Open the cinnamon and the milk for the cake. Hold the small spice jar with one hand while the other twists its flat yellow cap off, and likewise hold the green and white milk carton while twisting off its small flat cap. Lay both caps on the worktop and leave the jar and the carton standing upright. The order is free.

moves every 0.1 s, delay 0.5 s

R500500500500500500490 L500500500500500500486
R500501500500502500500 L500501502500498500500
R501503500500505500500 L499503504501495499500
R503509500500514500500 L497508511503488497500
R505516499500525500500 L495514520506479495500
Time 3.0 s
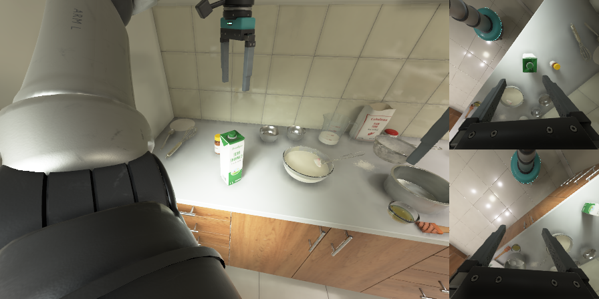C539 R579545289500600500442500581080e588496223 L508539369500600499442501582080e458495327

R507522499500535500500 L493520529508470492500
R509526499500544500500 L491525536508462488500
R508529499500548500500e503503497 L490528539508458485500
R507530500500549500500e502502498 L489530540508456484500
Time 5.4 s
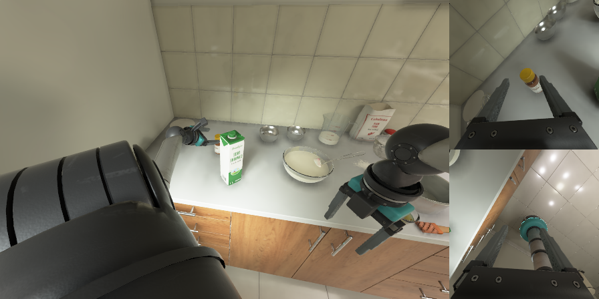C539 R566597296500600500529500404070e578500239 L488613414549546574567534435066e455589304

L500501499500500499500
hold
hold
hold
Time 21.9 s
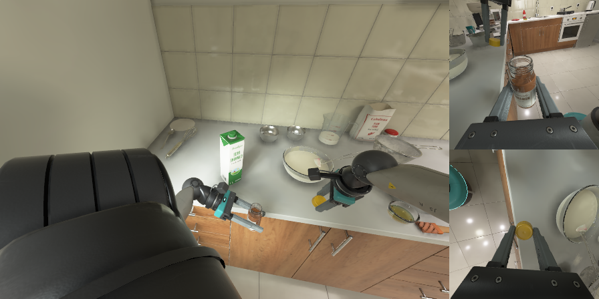C539 R575617330501594533543470585038e581537246 L530625318591532475474500404042e454600270

R504523508506530515500 L470500536500486500500
R503521506505521511500 L471500537500486500500
R502517504503512506500 L474500539500487500500
R501514501501505502500 L476500540500486501500
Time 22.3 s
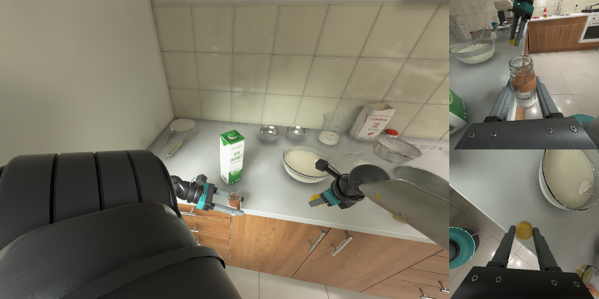C539 R579626337502590543591481537038e576547248 L515625333594532494494500400042e450598269

R500510500 L477499542500486501500
R500507499 L479499543500486500500
L483500544500486500500
L486500545500486501500
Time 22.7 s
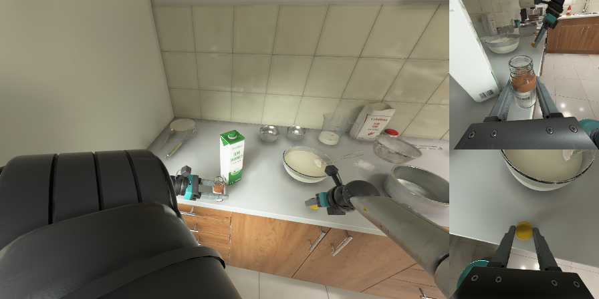C539 R581636340502587549600499497038e570555249 L502626348594532514515500401042e448597273

L489499546500486501500
L491499547500486500500
L496499547500486500500
L500499547500485501500
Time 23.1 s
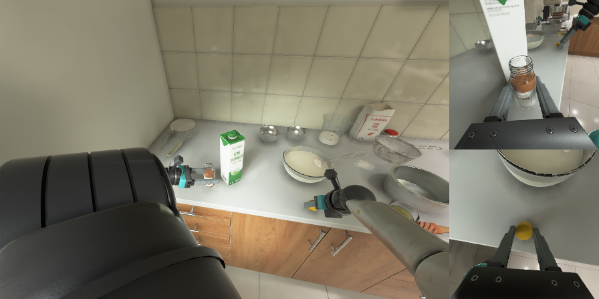C539 R581638341503586550600500494038e567559251 L493625367589532533534500406042e448596281

L504499547500485501500
L507499546500486500500
L510498546500486500500
L513499544500486501500
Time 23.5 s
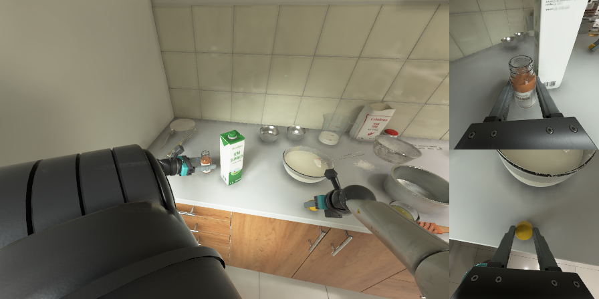C539 R581638341503587550600500494038e567559251 L488625387581532550553499415042e451594290

L515500540500487501500
L516501536500488501500
L514504529500490500500
L510508521500493500500
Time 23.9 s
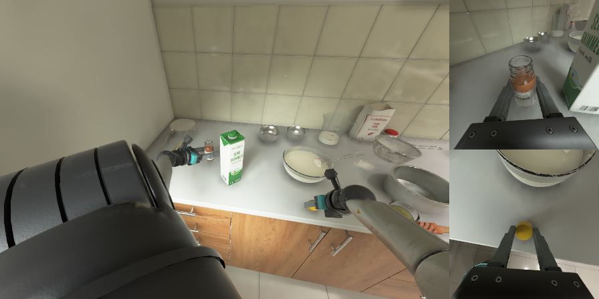C539 R581638341503587550600500494038e567559251 L490625409567532567571499430042e460591304

L506512512500496501500
L503514505
L501514502
L501511501
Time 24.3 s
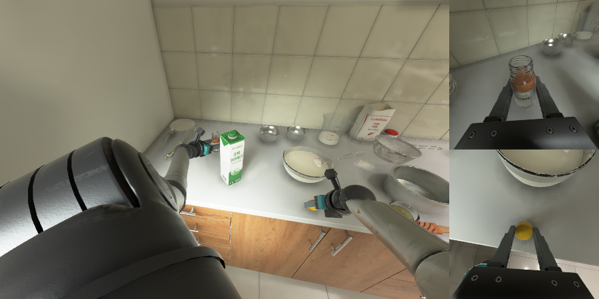C539 R581638341503587550600500494038e567559251 L496625423555532577582499442042e468587312

L501508500
hold
L501502500
hold
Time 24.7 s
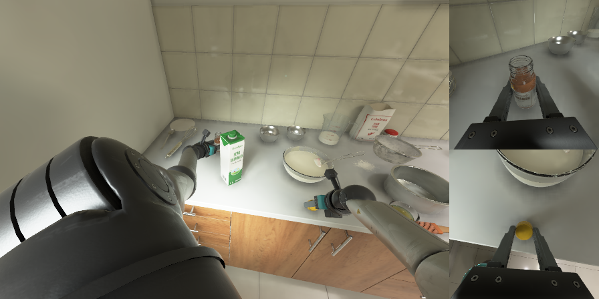C539 R581638341503586550600500494038e567559251 L497630428551532580584500446042e473582319

L500500501
hold
R500500500500500500500
hold
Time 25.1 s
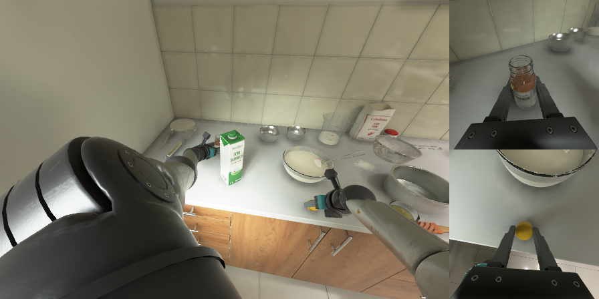C539 R581638341503586550600500494038e567559251 L498633428551533580584500446042e473578323

hold
R500501500
R500501500500500500532 L500500500500500499524
hold
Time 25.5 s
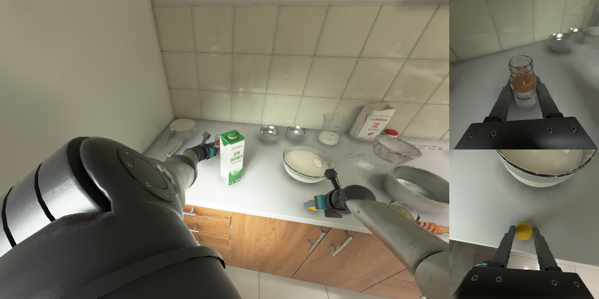C539 R581638341503586550600500494038e567559251 L498633428551533580584500446042e473577323

L500500500500500500500
hold
R500499500
hold
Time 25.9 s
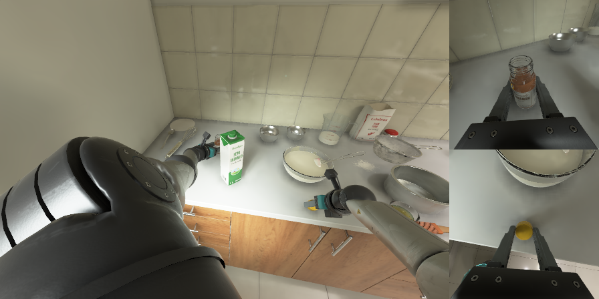C539 R581638341503586550600500494038e567559250 L498633428551533580584500446042e473577323

hold
R500502499
R500503499499500500500
R500499499 L497501497
